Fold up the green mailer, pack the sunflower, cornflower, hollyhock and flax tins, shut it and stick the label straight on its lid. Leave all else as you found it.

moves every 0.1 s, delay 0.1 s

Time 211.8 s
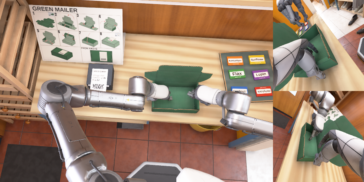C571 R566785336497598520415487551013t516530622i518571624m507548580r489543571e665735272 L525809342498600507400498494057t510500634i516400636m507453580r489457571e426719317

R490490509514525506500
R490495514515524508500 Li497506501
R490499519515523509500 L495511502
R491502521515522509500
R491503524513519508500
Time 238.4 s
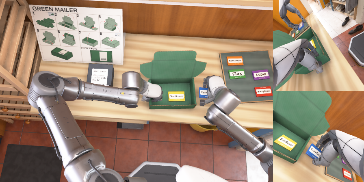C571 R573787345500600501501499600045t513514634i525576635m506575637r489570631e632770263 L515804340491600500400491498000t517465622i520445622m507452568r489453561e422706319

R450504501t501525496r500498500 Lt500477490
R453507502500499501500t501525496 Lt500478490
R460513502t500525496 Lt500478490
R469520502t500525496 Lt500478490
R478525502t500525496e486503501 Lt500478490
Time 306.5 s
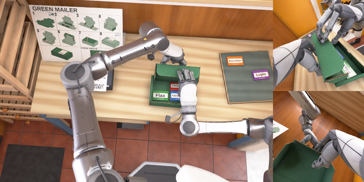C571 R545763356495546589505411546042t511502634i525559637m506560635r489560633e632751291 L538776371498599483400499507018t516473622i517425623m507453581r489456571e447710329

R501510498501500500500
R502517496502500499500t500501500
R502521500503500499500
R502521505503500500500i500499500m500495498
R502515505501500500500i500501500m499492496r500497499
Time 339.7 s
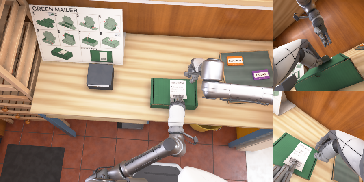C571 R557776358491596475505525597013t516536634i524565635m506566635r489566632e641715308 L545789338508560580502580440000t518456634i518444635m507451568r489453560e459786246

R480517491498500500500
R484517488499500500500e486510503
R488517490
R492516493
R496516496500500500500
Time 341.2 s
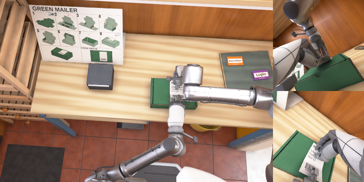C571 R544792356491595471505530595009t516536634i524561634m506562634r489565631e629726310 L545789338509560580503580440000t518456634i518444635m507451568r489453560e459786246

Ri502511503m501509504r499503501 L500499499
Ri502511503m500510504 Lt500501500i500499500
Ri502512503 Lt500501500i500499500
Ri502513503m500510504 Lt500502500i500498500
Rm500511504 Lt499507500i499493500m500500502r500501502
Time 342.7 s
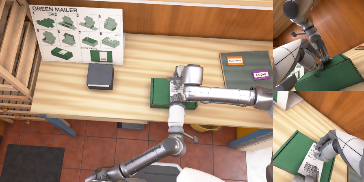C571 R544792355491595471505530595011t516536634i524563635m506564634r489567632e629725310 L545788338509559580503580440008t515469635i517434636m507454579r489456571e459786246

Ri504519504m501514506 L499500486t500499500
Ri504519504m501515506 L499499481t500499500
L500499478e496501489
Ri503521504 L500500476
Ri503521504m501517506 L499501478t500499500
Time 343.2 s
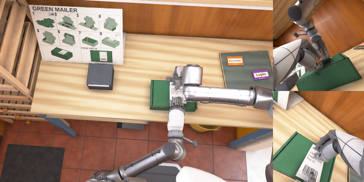C571 R544792355491595471505530595011t516536634i525563635m506564634r488566632e629725310 L545789332509559580503580440006t516466635i517434636m507453580r489456571e458786242

Ri502521504m501516506 L499502487
hold
R502510499m501516506
Ri502521503
hold
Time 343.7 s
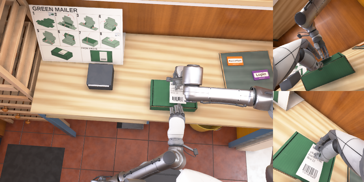C571 R544792355491595471504530595013t516536634i525565636m506566635r488566632e629725310 L544789325509559580503580440005t516465635i517434636m507453580r489456571e457786237

Ri502521503
hold
L500501501
hold
hold
hold
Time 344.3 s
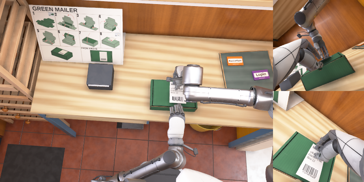C571 R544792355491595471504530595013t516536634i525565636m506566635r488566632e629725310 L545790326509559580503580440005t516465635i517434636m507453580r489456571e457786237

R502501495500501500500t500497500i502524502m501519505r500503500 L495494489501500501500t500502500i500497500
R502492491503501500500t499496500i502526501m501521504r500504500 L487489480503501501500t499506500i499494500
R502489482508501499500 L472487484504501501500t498509500i499491500
R501488472513500499500i500500499m501509500e512504492 L459488493503500501500t498511500i499489500
R501489468515500499500i498484499m500491497 L451489499503500502500t499509500i500491500
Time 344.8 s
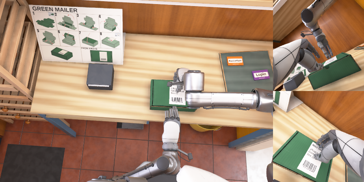C571 R545788351492597479506521598039t516532634i527590637m507586639r488570632e632726309 L536785321509557582501582443015t515472635i516427636m507453580r489456571e450785233

R501494469514500499500i498481499m499485496 L448490501502500502500
R500506479509500500500i499486499m499486497 L447490503502499502500
R500516491504500500500 L448490503502499502500
R500520497 L449490503502499503500
R500517498e499507496 L452491502502499502500e457470499
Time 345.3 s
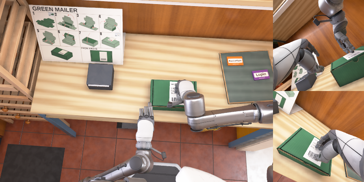C571 R545790341493600497506504600022t515532634i525570636m507570636r488570632e635732303 L508780322507555584498584445026t514479635i516420636m507453580r489456571e424774230

R501509499e500502499 L470494501502499501500e474480501
L490498500e492494500
Ri500501500
hold
Rm500502502
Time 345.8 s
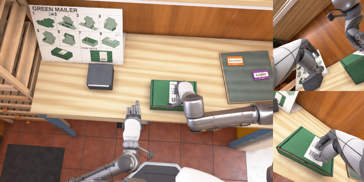C571 R545792341493600498506503600020t515532634i525569635m507568634r488570632e635734303 L497778323505553585497585447026t514479635i516420636m507453580r489456571e412766230

Rm500503502
hold
Ri500502501m500504503 L501500499
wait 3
R501507497502501500500t500500501m500505504
R501507496505501500500
R501508496506500500500m500506503
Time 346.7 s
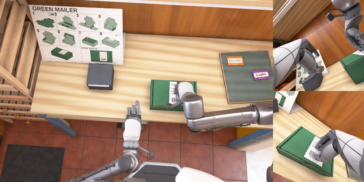C571 R545792341493600500506501600020t515532634i525569636m506568635r488570632e635734302 L498778323505553585497585447026t514479635i516420636m507453580r489456571e412766230

R501509497506500500500i500500499
Ri500499500
Rt500497501i500499500
hold
Rm501501500
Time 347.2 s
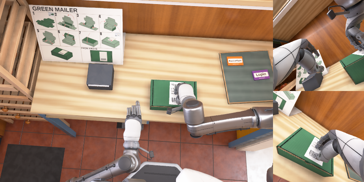C571 R545792340493599507506494600021t516534634i525570636m506572637r488570632e635736301 L498778323505553585497585447026t514479635i516420636m507453580r489456571e412766230

R501507500t499496501
R503498501498500499500t499491500i500504500m501504499r500504500 L500499499
R507488502495500499500t498486500i500507500m500508499r500508500e506485506
R516479503496499499500t497482500i500510500m499509499r500510500
R526475504500497499500t498489499i500511499m499509499r500511500
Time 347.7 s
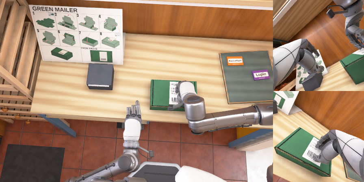C571 R547789342493600501506499600036t514524634i525574636m507578636r488575632e636733302 L497778323505553585497585447026t514479635i516420636m507453580r489456571e412766230

R538477505503495499500i500510500m500507500r500509500
R546480506506494498500t500499500i500506500m500504500e543473481
R549482507507494498500e544472476
R550482508507494498500e543472471
R550482508508494498500e541472467
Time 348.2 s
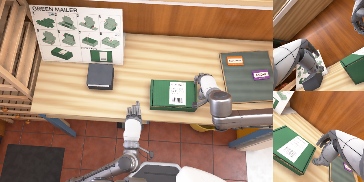C571 R572777346497599511494489599053t513516634i525585636m507586636r488586632e660717291 L498778323505553585497585447026t514479635i516420636m507453580r489456571e412766230

R547483507507495498500
R529489504504497499500
hold
R500500500
hold
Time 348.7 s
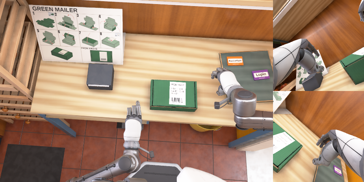C571 R585772348498598517489483598053t513516634i525585636m506586636r488586632e670709281 L498778323505553585497585447026t514479635i516420636m507453580r489456571e412766230

hold
hold
hold
R499500499
hold
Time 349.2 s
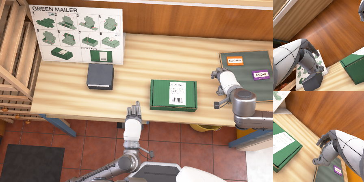C571 R585772348498599517489483598053t513516634i525585636m506586636r488586632e670710281 L498778323505553585497585447026t514479635i516420636m507453580r489456571e412766230

hold
hold
hold
hold
hold
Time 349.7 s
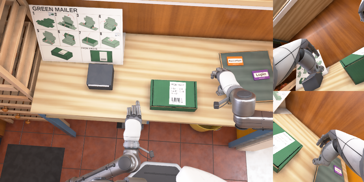C571 R585773348498599517489483598053t513516634i525585636m506586636r488586632e670710281 L498778323505553585497585447026t514479635i516420636m507453580r489456571e412766230

hold
hold
hold
hold
hold
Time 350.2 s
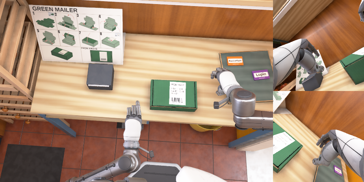C571 R585773348498599517489483598053t513516634i525585636m506586636r488586632e670710281 L498778323505553585497585447026t514479635i516420636m507453580r489456571e412766230

done
